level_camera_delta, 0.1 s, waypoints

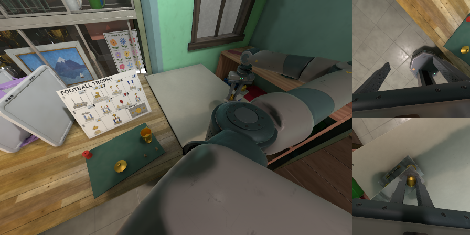R 370 510 610, 0 100 0, -99 0 16, 26. L -503 310 -173, 0 100 0, 23 0 97, 128. Base. Head -55 50. Camera 706, 0 76 65, 100 0 0

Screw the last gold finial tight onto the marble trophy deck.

R500500499500592500474 L500500500501501500500 B500500500 E505500
